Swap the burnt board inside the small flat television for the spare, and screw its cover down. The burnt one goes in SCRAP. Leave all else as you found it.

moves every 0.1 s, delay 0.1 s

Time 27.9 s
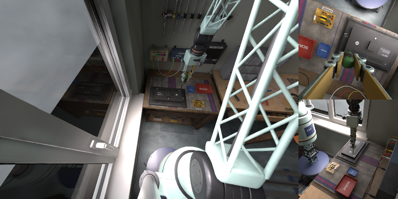C557 R580656407500600500401500488030e571472344

hold
hold
R499503503
R499506506
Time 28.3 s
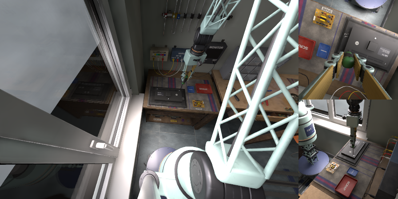C557 R580656407500600500401500488030e571472345

R499507505
R500506501
R500506500501498500500
R500506500501493500500
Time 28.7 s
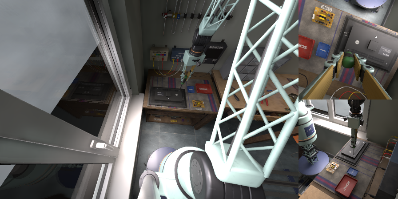C557 R580659408500600499401500487030e571475347

R501503500501479500500
R502504500501465500500
R502504501500459500500
R501503502499459499500
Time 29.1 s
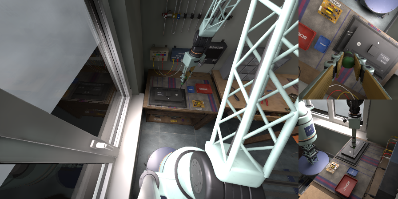C557 R580659408499600501412499453030e572475347

R501503501500459498500
R501503501501458499500
R501503501501458499500
R501503502500458499500
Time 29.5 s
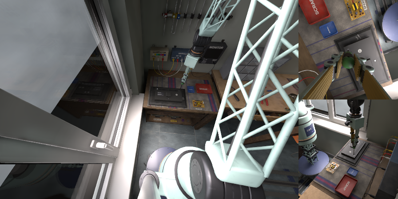C557 R581659409499600500455500411030e572475348

R500504502501458499500
R500503501501458499500
R500503502501459499500
R499503502501459499500
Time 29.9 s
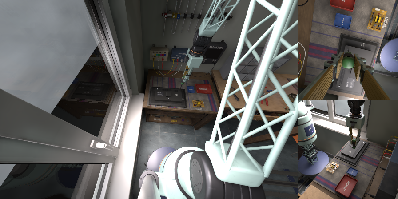C557 R581660410500600500516500401030e571475348

R499503502501458500500
R499503501501458500500
R499503501500458500500
R498503501500459500500
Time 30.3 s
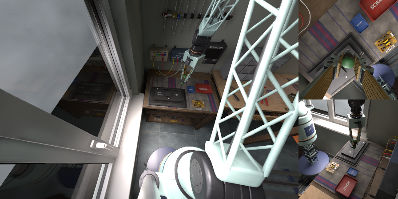C557 R580660410500600500570500429030e571475348

R498503500500459500500
R498503500501458500500
R498503500500458500500
R498503500500459500500
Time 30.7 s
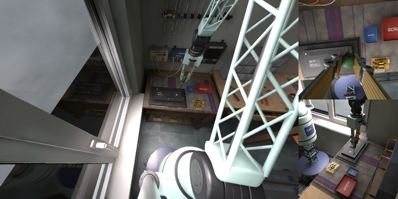C557 R579660411500600500598500483030e570475348

R499503499500459500500
R499503498500459500500
R499503499500458500500
R499503498500458500500
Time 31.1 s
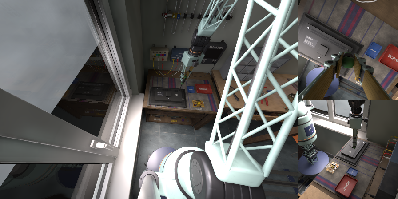C557 R579660410500600500590500543030e570475348

R500503498500458500500
R500503498500459500500
R500503498500458500500
R500503498500458499500
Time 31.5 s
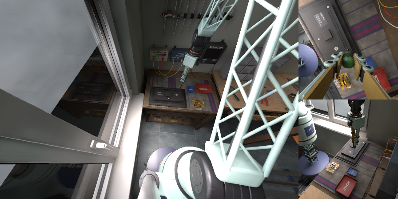C557 R579660410499600500549500587030e570475347

R500503498500459499500
R501503499499459499500
R501503499500458500500
R501503499500468500500
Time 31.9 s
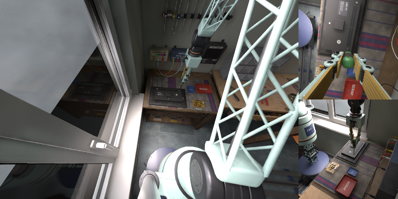C557 R579660409499600500489500599030e570475347

R501503500500485499500
R500503500500496499500
hold
hold
